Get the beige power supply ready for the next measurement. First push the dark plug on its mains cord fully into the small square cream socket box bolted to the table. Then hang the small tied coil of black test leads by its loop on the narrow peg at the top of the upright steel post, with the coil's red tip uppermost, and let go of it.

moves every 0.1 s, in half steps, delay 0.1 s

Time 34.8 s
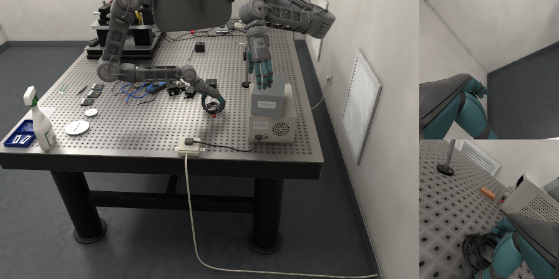C537 R495730617500600500600500497066t515509625i521590626m504590625r487588622e383665598 L535642523500600500479500598096t515512623i521394624m504394625r487393622e604621593

R500494500
R500488500r500496500
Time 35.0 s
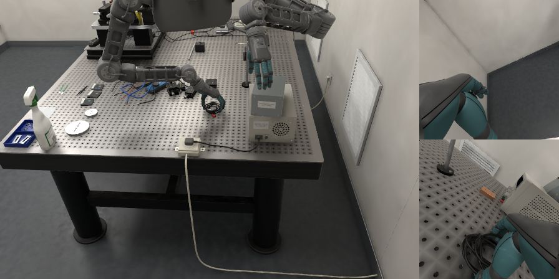C537 R495730617500600500600500497065t515508625i521589626m504589625r487586622e383665598 L535642523500600500479500598096t515512623i521394624m504394625r487393622e604621593

R500474500
R501456502497500499500
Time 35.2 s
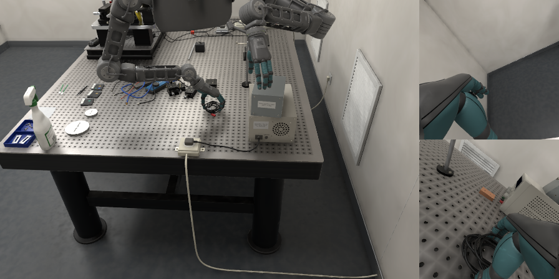C537 R495728617500600500600500497065t515508625i521589626m504589625r487585622e383664598 L535642523500600500479500598096t515512623i521394624m504394625r487393622e604621593

R502434508490492494500
R501414520480482483500
